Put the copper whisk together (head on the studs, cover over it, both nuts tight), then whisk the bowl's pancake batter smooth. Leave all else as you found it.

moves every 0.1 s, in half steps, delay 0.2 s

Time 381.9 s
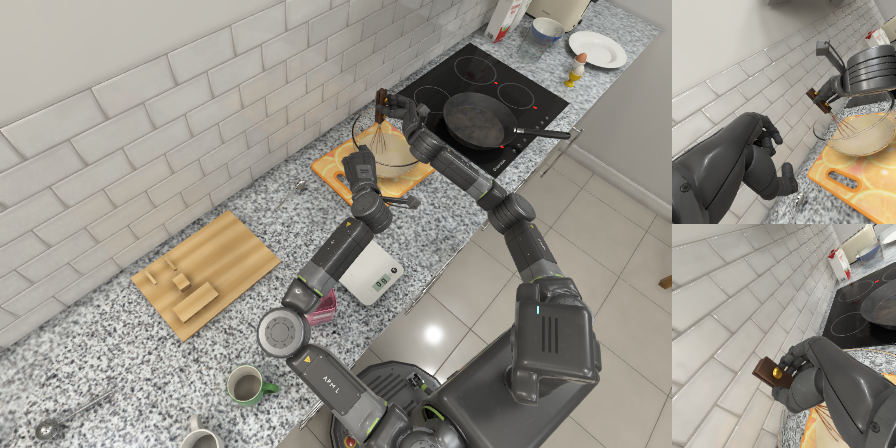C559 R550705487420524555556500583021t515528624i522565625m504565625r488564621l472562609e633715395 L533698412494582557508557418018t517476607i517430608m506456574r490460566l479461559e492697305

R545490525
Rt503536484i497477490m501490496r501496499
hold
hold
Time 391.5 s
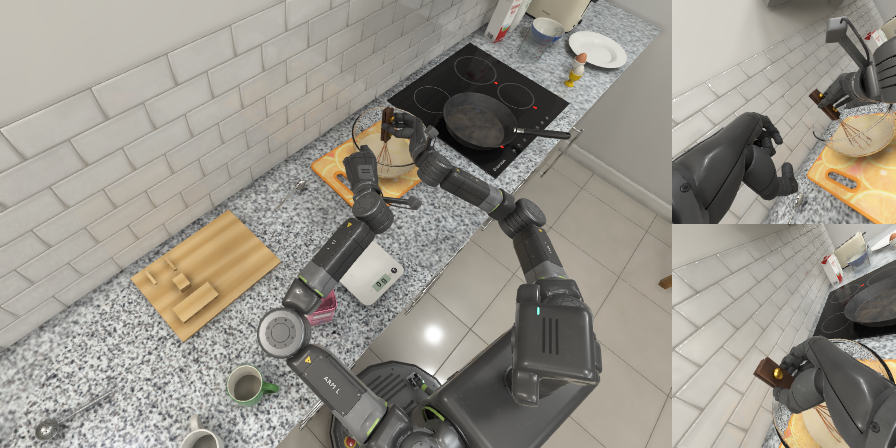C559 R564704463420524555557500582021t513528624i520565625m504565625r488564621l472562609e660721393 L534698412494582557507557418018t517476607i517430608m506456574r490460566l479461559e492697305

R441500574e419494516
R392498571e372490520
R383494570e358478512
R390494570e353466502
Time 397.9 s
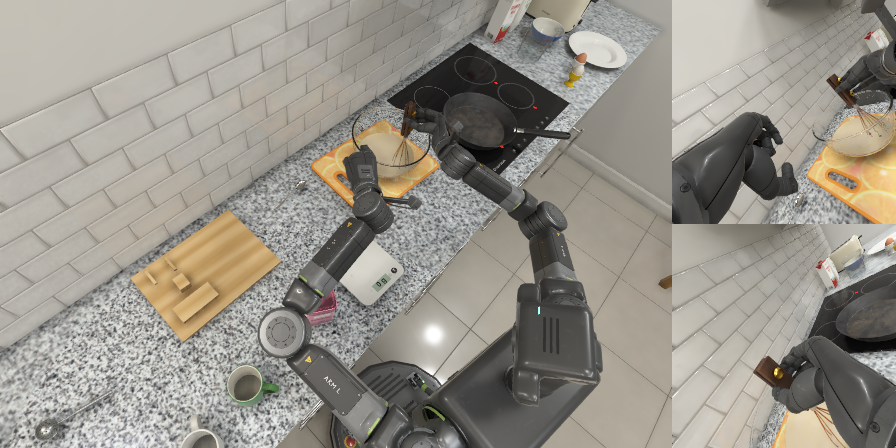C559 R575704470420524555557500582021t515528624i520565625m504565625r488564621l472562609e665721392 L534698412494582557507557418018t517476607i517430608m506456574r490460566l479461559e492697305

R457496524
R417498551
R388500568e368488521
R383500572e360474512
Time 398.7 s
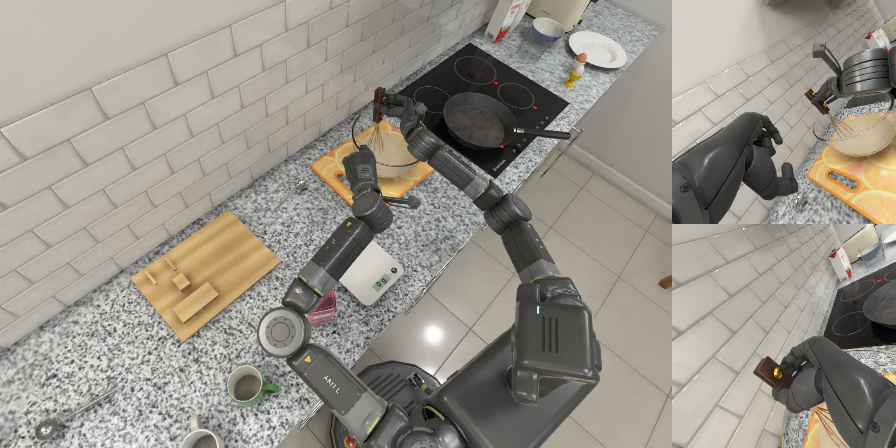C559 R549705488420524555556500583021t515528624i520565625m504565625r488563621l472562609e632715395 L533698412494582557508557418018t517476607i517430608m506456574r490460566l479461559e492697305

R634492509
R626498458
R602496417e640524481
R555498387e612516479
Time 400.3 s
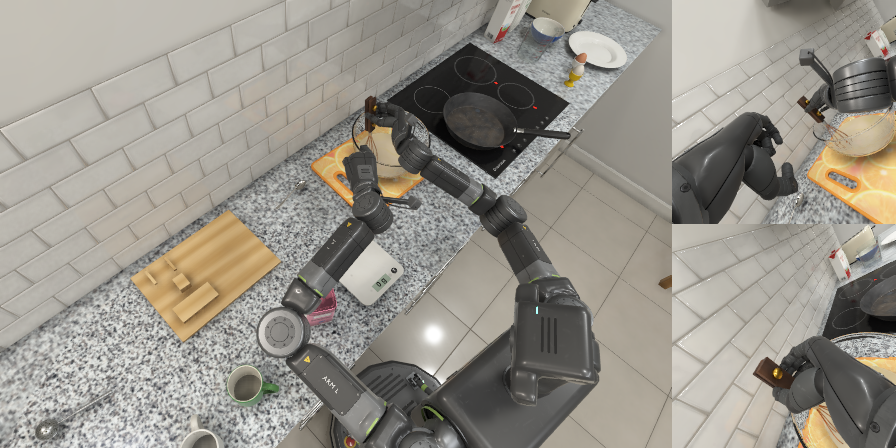C559 R550704467420524555557499582021t513528624i520565625m504565625r488565621l472562609e645722394 L534698412494582557507557418018t517476607i517430608m506456574r490460566l479461559e492697305

R614502530e602492484
R565502560e544492493
R487500574e462494509
R416498572e395494519
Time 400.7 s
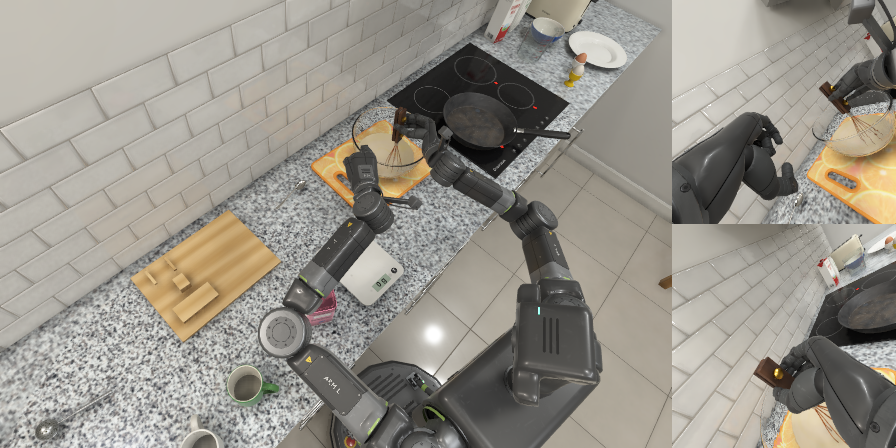C559 R572705467420524555557500582021t513529624i520565625m503565625r488565621l472562609e663721392 L534698412494582557507557418018t517476607i517430608m506456574r490460566l479461559e492697305

R383496572t506535484m501490495e362484519
R381496571e352474510
R408494572e368464500
R478488571
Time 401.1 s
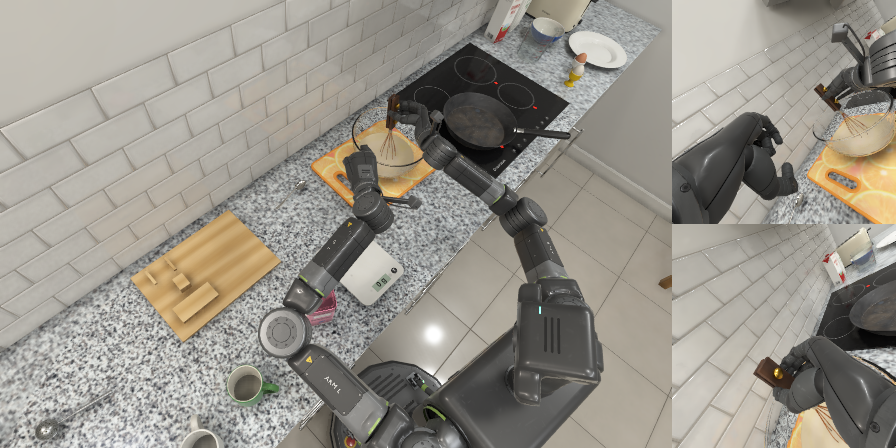C559 R558705482420524555556500583021t514528624i520565625m504565625r488564621l472562609e641719395 L533699412494582557508557418018t517476607i517430608m506456574r490460566l479461559e492697304

R554488561
R614490532
R630494493e621516501
R621494444e643522491
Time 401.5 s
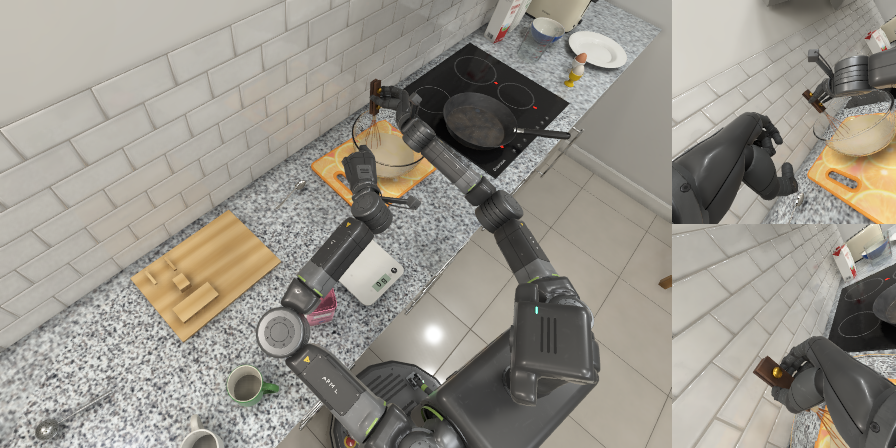C559 R556704495420524555557500582021t515528624i520565625m504564624r488563620l472562609e638715395 L533698412495582557507557418018t517476607i517430608m506456574r490460566l479461559e492697305

R590496407e634520480
R543500384e600520477
R491502396e542516486
R424504455t502536484m500491497e453512508
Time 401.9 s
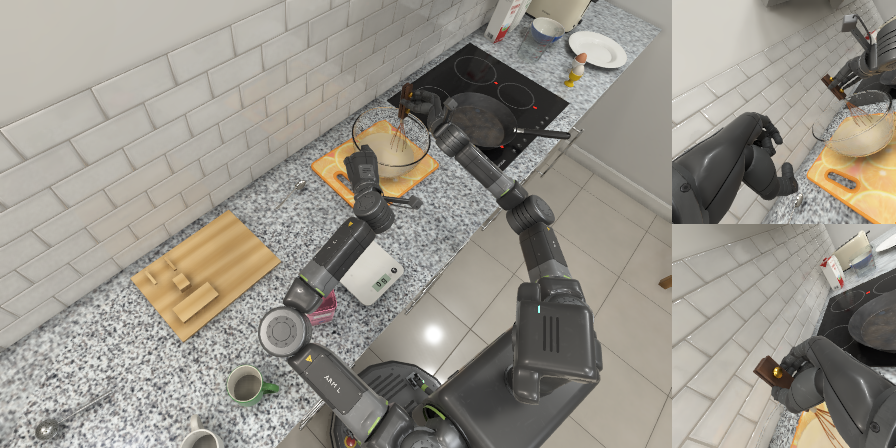C559 R578704484420524556557500582021t516528624i520565625m504564624r488563621l472562609e663719393 L534698412494582557507557418018t517476607i517430608m506456574r490460566l479461559e492697304

R375502517e380502521
R348500550e336488520
R349496553e332474506
R387490504e383482499
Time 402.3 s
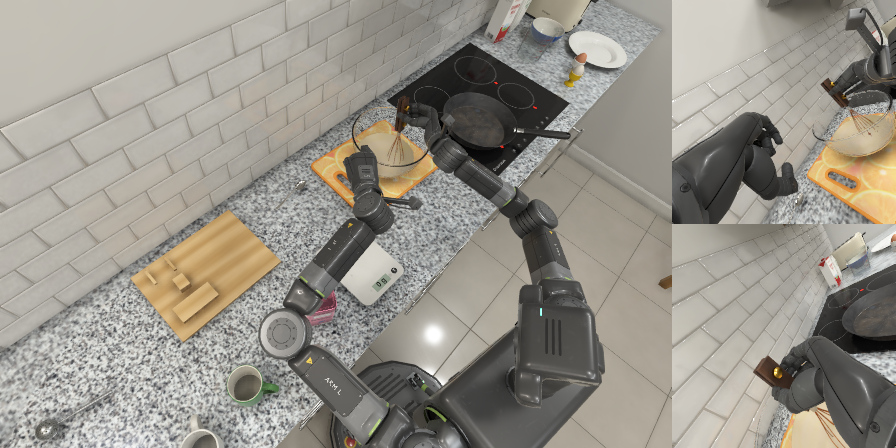C559 R563705479420524555557500582021t515528624i520565625m503565625r488563621l472562609e647720395 L534698412494582557508557418018t517476607i517430608m506456574r490460566l479461559e492697305

R440486437e461504496
R507486393e540526498
R555492385e582530499
R596498415e613526494
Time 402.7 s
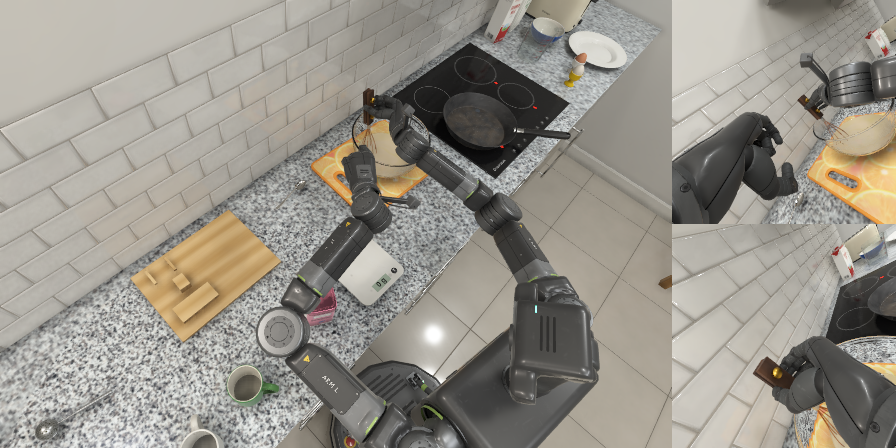C559 R544704476420524555557499582021t514529624i520565625m503565625r488564621l472562609e636720394 L533698412495582557507557418018t517476607i517430608m506456574r490460566l479461559e492697305

R618500451e625510489
R621502501e618498485
R607504540e591492485
R542502566e520492498
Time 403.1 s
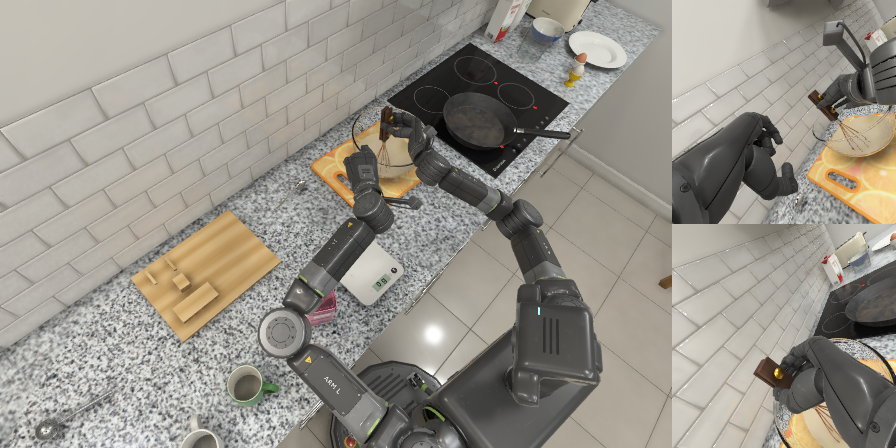C559 R563704463420524556557499582021t513529624i520565625m503565625r488565621l472562609e659722393 L534698412494582557507557418018t517476607i517430608m506456574r490460566l479461559e492697305

R464498575e439494512
R399498573t505535485e380492521
R381496571e356482517
R381494571e349470507
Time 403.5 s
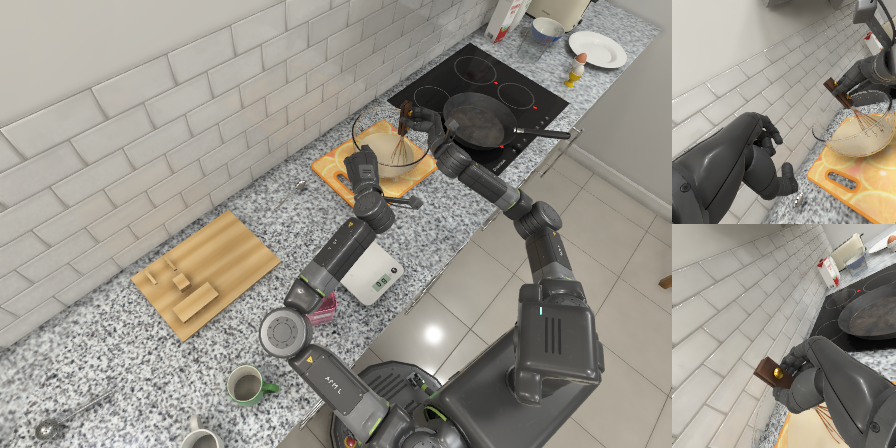C559 R568705475420524555557500582021t513529624i520565625m503565625r488564621l472562609e653721394 L534698412494582557507557418018t517476607i517430608m506456574r490460566l479461559e492697304

R425490571e383462499
R501488571e446466500
R577488554e528484505
R622492524e591506506
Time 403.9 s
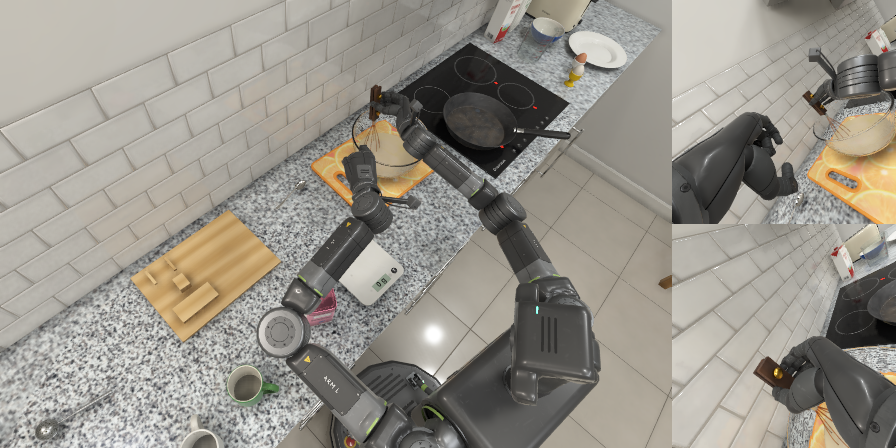C559 R549705490420524555556500583021t514528624i520565625m503565625r488564621l472562609e632715395 L533698412495582557508557418018t517476607i517430608m506456574r490460566l479461559e492697305

R625496477e626522498
R606496431e635528486
R566494418e604520483
R530494444
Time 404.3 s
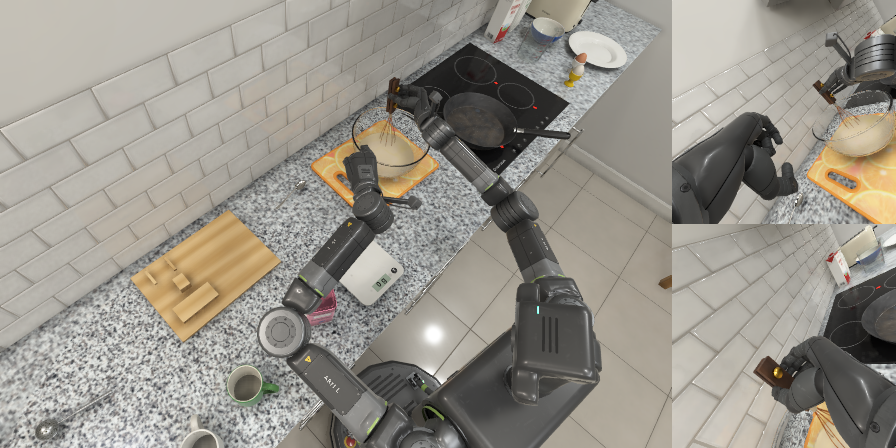C559 R571704493420524555557500582021t515528624i520565625m503564625r488563621l472562609e654718395 L534698412494582557507557418018t517476607i517430608m506456574r490460566l479461559e492697305

hold
hold
hold
hold
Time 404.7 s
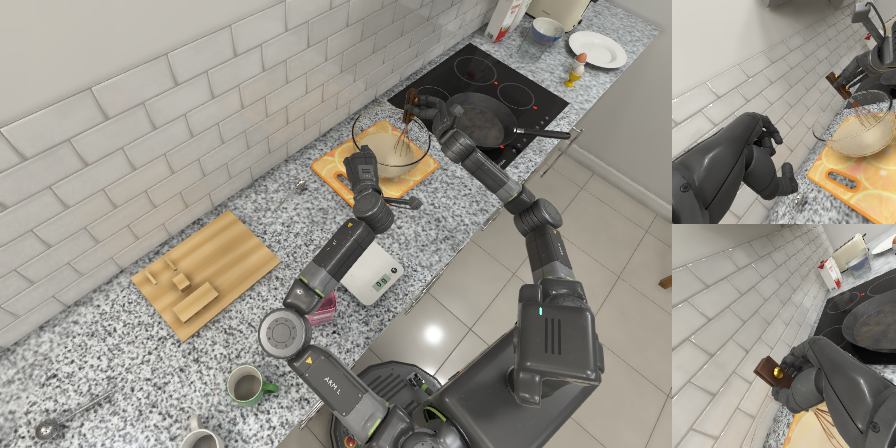C559 R577704484420524555557500582021t515528624i520565625m503564625r488563621l472562609e661719393 L534698412494582557508557418018t517476607i517430608m506456574r490460566l479461559e492697304

hold
hold
hold
R499496496
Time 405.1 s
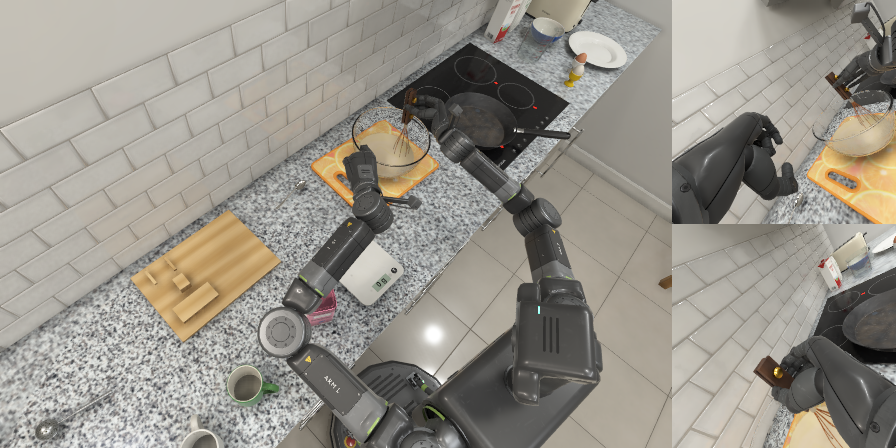C559 R577704484420524555557500582021t515528624i520565625m503564625r488563621l472562609e661719393 L534698412494582557507557418018t517476607i517430608m506456574r490460566l479461559e492697305

hold
hold
hold
hold
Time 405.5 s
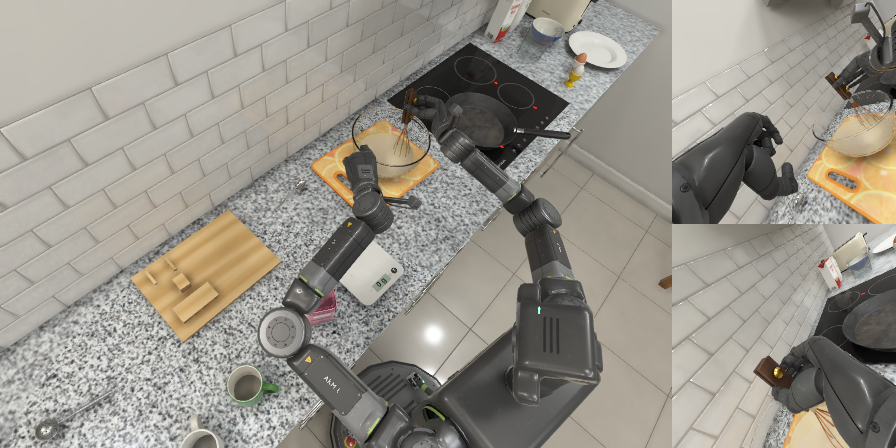C559 R577704484420524555557500582021t515528624i520565625m503564625r488563621l472562609e661719393 L534698412494582557507557418018t517476607i517430608m506456574r490460566l479461559e492697305

hold
R380498454e410510512
R275500421e324510512
R277496457e312494506
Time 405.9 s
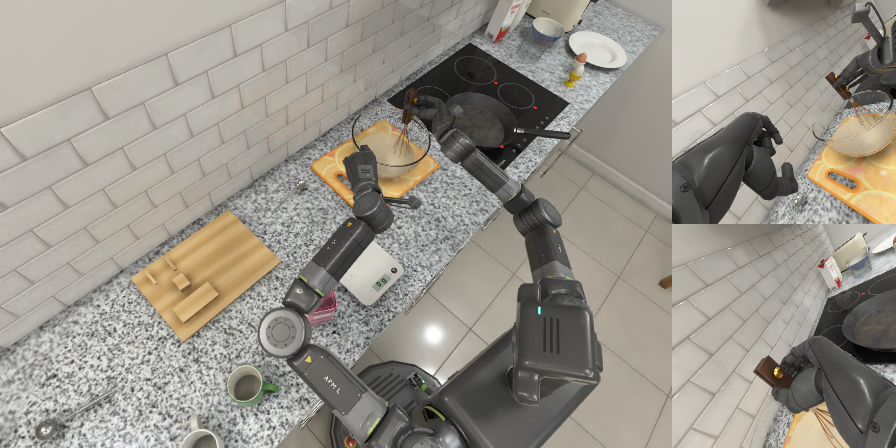C559 R577704484420524556557500582021t515528624i520565625m503564625r488563621l472562609e657719394 L534698412494582557507557418018t517476607i517430608m506456574r490460566l479461559e492697305

R389486540e375470498
R508488601e451462501
R572494611e494468505
R616496583t502536484r499496499e548486509
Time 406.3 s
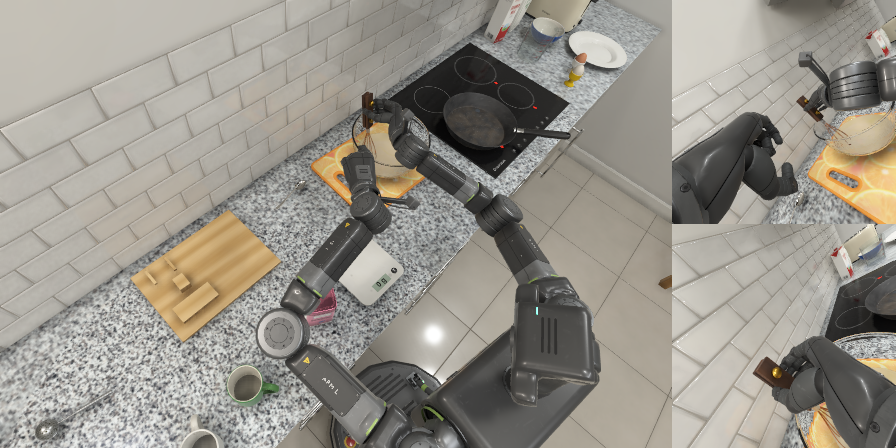C559 R543704482420525555557499582021t515528624i520565625m503564625r488563621l472562609e630716394 L532698412495582557508557418018t517476607i517430608m506456574r490460566l479461559e492697305

R635496545e592504506
R631498491e626520500
R598500443e625528489
R467502378e536532492
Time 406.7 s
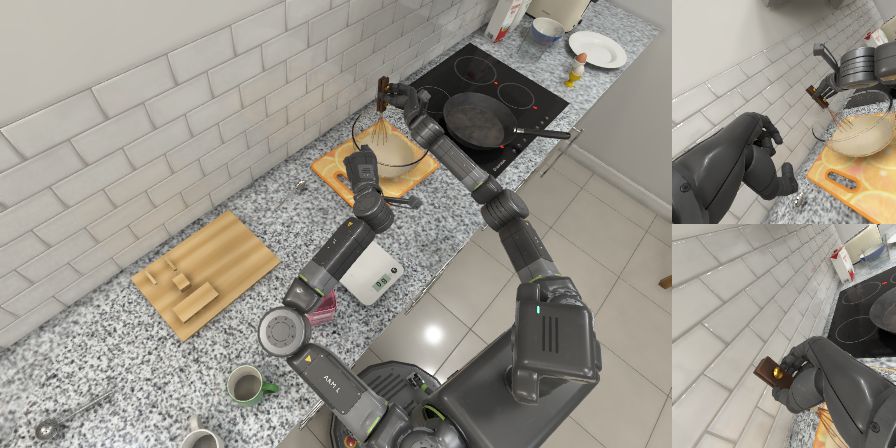C559 R564704496420524555557500582021t514528624i520565625m503564625r487563621l472562609e645716396 L534698412494582557507557418018t517476607i517430608m506456574r490460566l479461559e492697305

R337500333e423532497
R347494334e425526499
R465488378e510518495
R591490445e597508491
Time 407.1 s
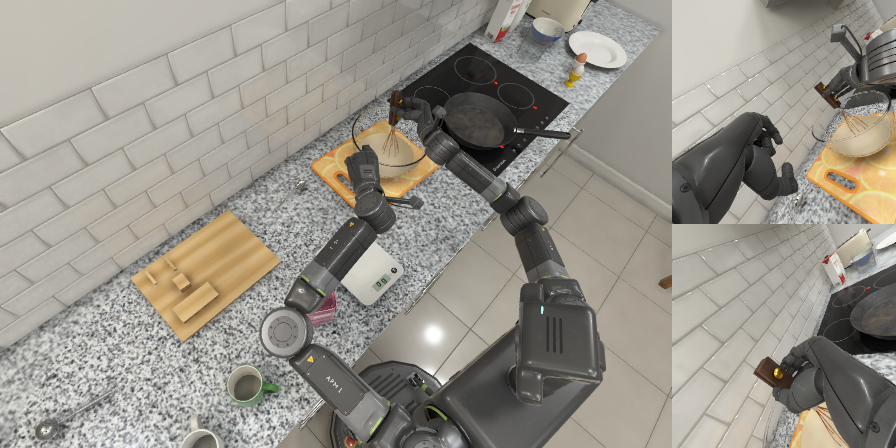C559 R554705473420524555556500583021t513528624i520565625m503565625r486564621l472562609e642721395 L534698412494582557507557418018t517476607i517430608m506456574r490460566l479461559e492697304

R637494491t506535485i501479492r501493498e624498485
R635496545e606488483
R604498583e569484488
R556500610
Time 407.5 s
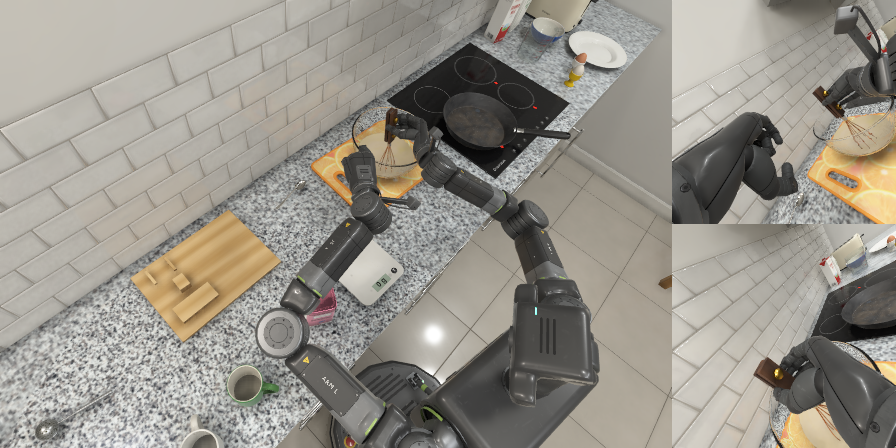C559 R568703463420524556557500582021t513528624i522565625m503565625r487565621l472562609e662722392 L534698412494582557507557418018t517476607i517430608m506456574r490460566l479461559e492697305

R500502605i498480493
R385502533e382502521
R280500445e317506516
R282492448e315494507
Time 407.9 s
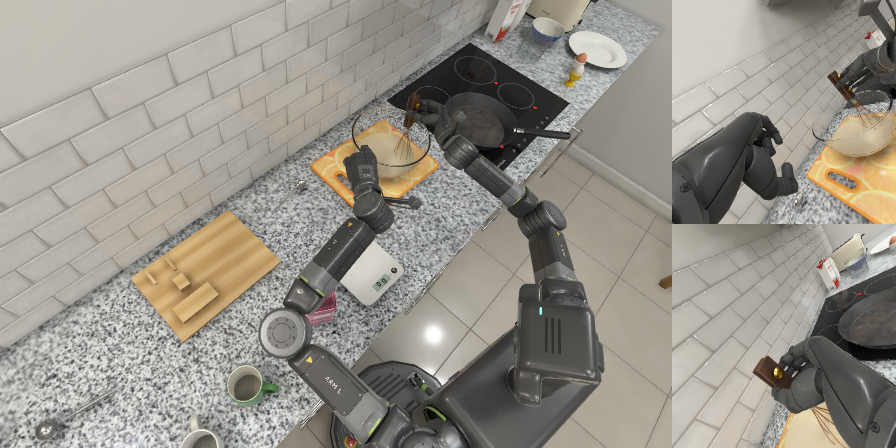C559 R576704483420524555557500582021t515528624i523565625m504565625r487563621l472562609e657720394 L534698412494582557508557418018t517476607i517430608m506456574r490460566l479461559e492697304

R376482522e366472498
R495486595e441462500
R564494610e486464506
R611498587e541482509
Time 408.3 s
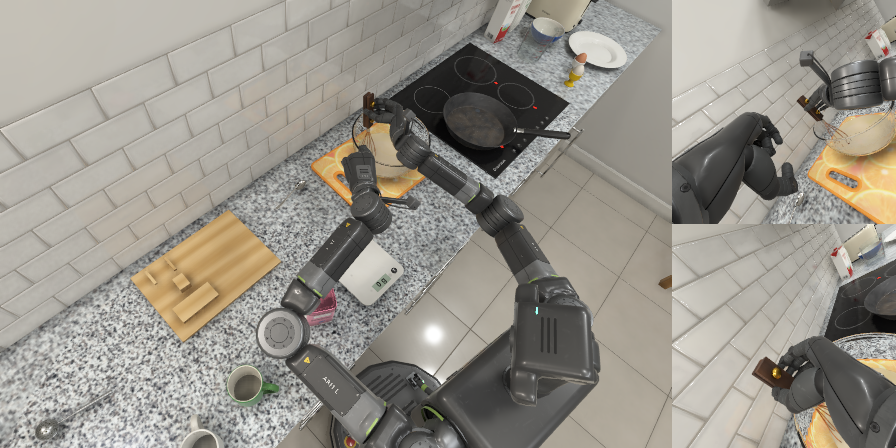C559 R543704481420524555557499582021t515528624i524565625m504565625r487564621l472562609e630716394 L533698412495582557508557418018t517476607i517430608m506456574r490460566l479461559e492697305

R632496548e586500508
R630498495i497479492e619520502
R604500449e624528491
R479502386e545534491
